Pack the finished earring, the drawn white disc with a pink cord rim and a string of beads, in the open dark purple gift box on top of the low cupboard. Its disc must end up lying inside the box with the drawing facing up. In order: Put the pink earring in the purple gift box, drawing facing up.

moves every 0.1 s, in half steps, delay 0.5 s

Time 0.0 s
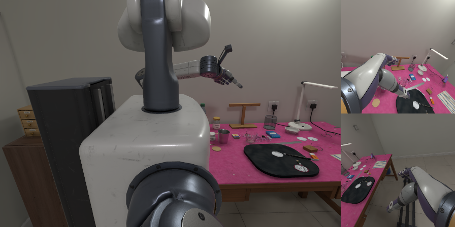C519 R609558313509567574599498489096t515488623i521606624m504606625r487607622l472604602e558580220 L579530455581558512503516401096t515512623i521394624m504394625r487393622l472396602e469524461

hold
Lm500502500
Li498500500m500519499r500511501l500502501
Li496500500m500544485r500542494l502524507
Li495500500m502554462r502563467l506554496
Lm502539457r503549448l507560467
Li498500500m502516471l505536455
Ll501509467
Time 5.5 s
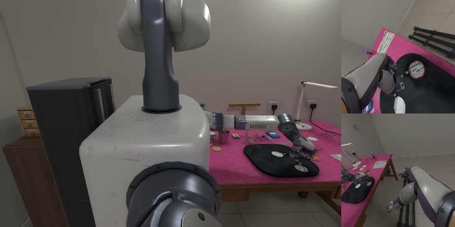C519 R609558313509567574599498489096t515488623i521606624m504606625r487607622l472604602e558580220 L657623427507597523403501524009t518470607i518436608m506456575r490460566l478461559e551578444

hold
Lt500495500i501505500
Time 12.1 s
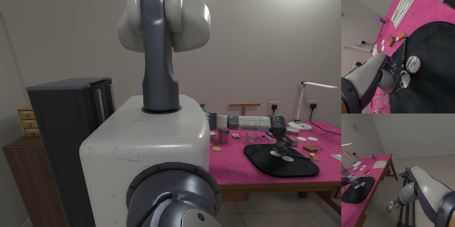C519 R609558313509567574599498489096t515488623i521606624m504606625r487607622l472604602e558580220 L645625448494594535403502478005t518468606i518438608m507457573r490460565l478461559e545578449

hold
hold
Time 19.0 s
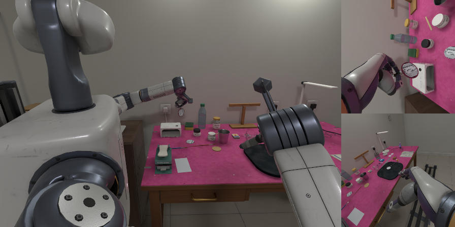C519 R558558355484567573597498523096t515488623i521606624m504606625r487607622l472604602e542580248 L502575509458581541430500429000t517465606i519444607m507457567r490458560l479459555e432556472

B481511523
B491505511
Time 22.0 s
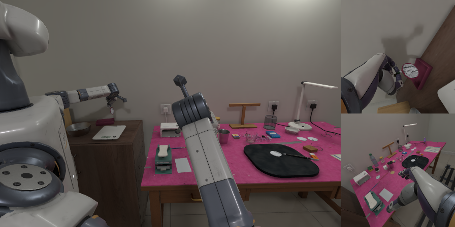C519 R518558381469567568590498543096t515488623i521606624m504606625r487607622l472604602e523580275 L375586554440579511494510401000t518465606i519444608m507457567r490458560l479459555e348549461

Lt500498499i500502499
Lm500500501r500500501l501500501
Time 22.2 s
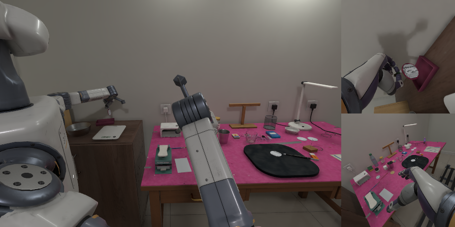C519 R518558381469567567590498543096t515488623i521606624m504606625r487607622l472604602e523580275 L368591558439579508502511401000t518465606i519444608m507456567r490458559l479459554e350551461

L500500500500500500500
Lm500500502
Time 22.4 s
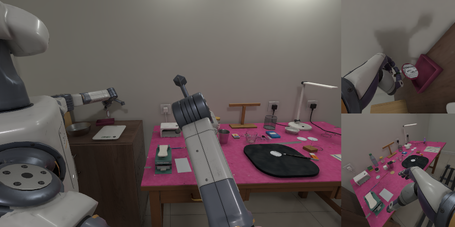C519 R518558382469567567590498543096t515488623i521606624m504606625r487607622l472604602e523580275 L365593560439579506507513401000t518465606i519445607m507456566r490458559l478459553e352553462

hold
L501502501
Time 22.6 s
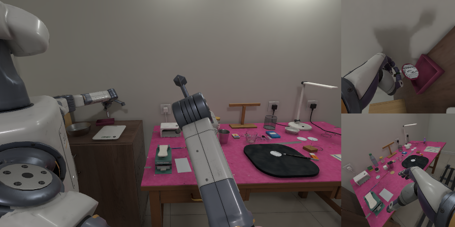C519 R518558382469567567590498543096t515488623i521606624m504606625r487607622l472604602e523580275 L364595561439579504511514402000t518465606i519445607m507456566r490458559l478459553e354554463

L509506506
L517514511
L523524514500498500500
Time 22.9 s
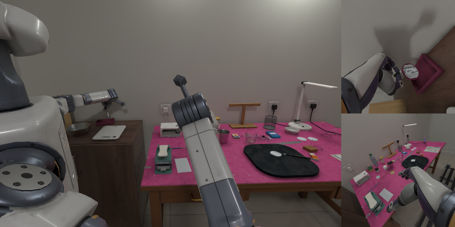C519 R518558381469567568590498543096t515488623i521606624m504606625r487607622l472604602e523580275 L364595561439579505511514402000t518465606i519445607m507456566r490458559l479460554e354554463

L521530512
L514532508
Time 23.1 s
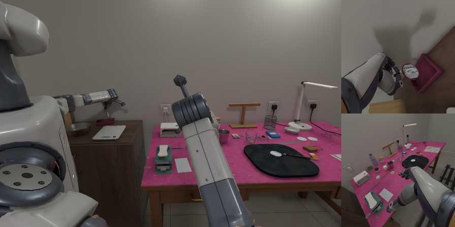C519 R518558382469567567590498543096t515488623i521606624m504606625r487607622l472604602e523580275 L364595561439579504511514402000t518465606i519444608m507456567r490458560l479460554e354554463

L507532504
L500530503
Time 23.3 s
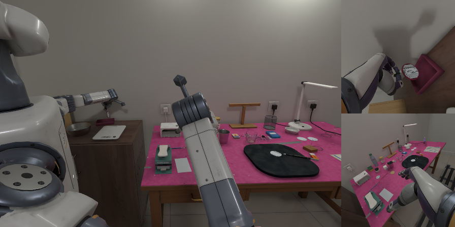C519 R518558381469567567590498543096t515488623i521606624m504606625r487607622l472604602e523580275 L364595561439579504511514402000t518465606i519444608m507456568r490458560l479459554e355555463

L497528500
L491520497
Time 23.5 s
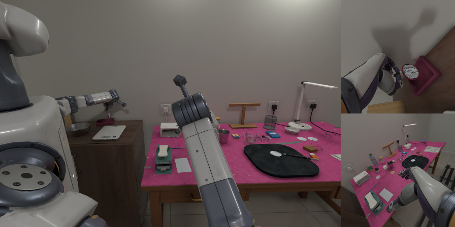C519 R518558381469567567590498543096t515488623i521606624m504606625r487607622l472604602e523580275 L367597562439579504511514402000t518465606i519444608m507456568r490458560l479459554e358557464

L484512496
L476506493497500500500
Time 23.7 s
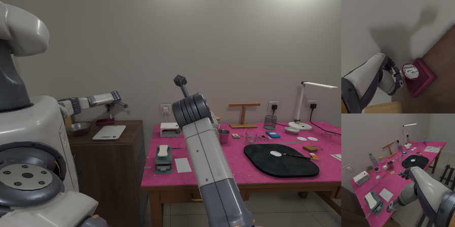C519 R518558382469567567590498543096t515488623i521606624m504606625r487607622l472604602e523580275 L369600563439579504512514402000t518465606i519444608m507456568r490458560l479459554e360559465

L472506492
L469510492494500500500
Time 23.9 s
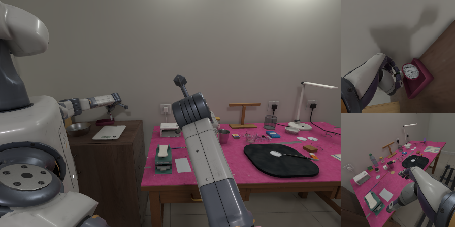C519 R518558381469567567590498543096t515488623i521606624m504606625r487607622l472604602e523580275 L369603564439579504512514402000t518465606i519444608m507456568r490458560l479459554e361560465

L466512492493500499500
L466518492490500499500
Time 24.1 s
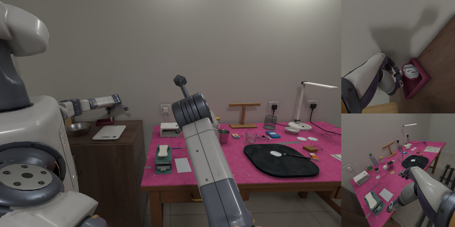C519 R518558382469567567590498543096t515488623i521606624m504606625r487607622l472604602e523580275 L368606564439579504512514402000t518465606i519444608m507456568r490458560l479459554e361561464

L466522492490500499500
L470528493489500497500
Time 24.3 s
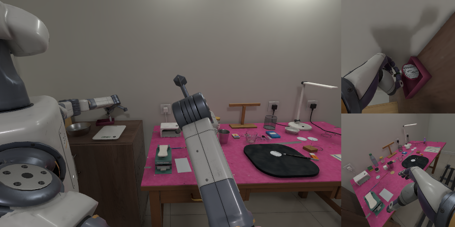C519 R518558381469567567590498543096t515488623i521606624m504606625r487607622l472604602e523580275 L366606563439579504512514402000t518465606i519444608m507456568r490458560l479459554e359560464

L474530495490500499500
L479530496490500499500
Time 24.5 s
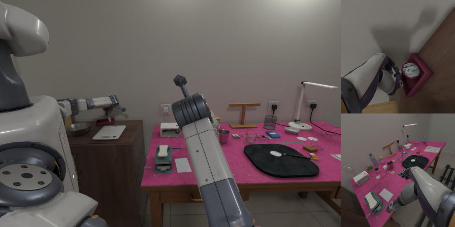C519 R518558381469567568590498543096t515488623i521606624m504606625r487607622l472604602e523580275 L364607562439579503512513402000t518465606i519444608m507456568r490458560l479459554e357559464

L484528496492500500500
L490516496
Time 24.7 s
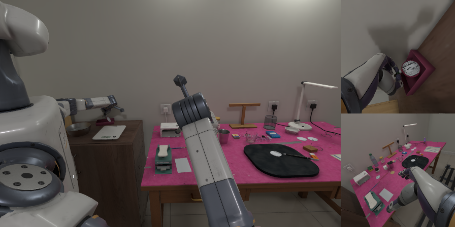C519 R518558381469567568590498543096t515488623i521606624m504606625r487607622l472604602e523580275 L360609561439579500512509401000t517465606i519444608m507456568r490458560l479459554e356558463

L496506499499500499500
hold
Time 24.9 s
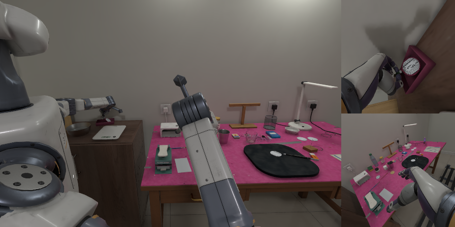C519 R518558381469567567590498543096t515488623i521606624m504606625r487607622l472604602e523580275 L357611561440580497512506401000t517465606i519444608m507456568r490458560l479459554e355558463

hold
L500500500
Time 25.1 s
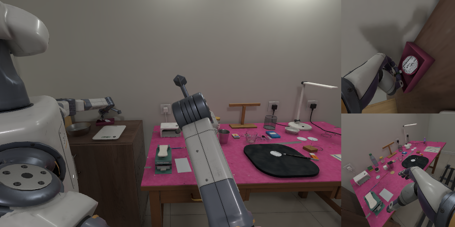C519 R518558381469567567590498543096t515488623i521606624m504606625r487607622l472604602e523580275 L355614560440580495512502401000t517465606i519444608m507456568r490458560l479459554e355559463

Lt500499500i500501499
Lt501500500i500501500
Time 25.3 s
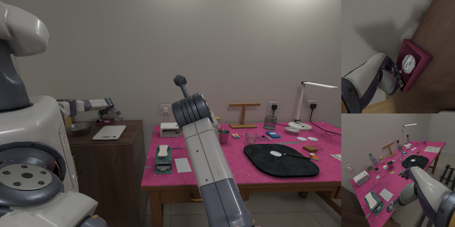C519 R518558382469567567590498543096t515488623i521606624m504606625r487607622l472604602e523580275 L353616560440580493512500401000t517465606i519444608m507456568r490458560l479459554e356560463

Lt500502500i500498500
Lt500504500i500496500
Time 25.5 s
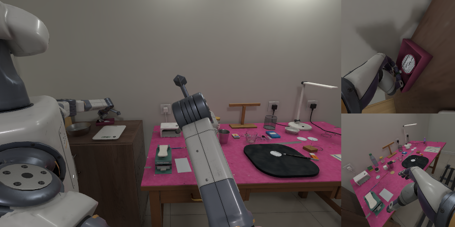C519 R518558381469567567590498543096t515488623i521606624m504606625r487607622l472604602e523580275 L353616560440580493512500401000t517465606i519444608m507456568r490458560l479459554e356560463

hold
Lt500501500i499496500m500500502r500501502l500501501
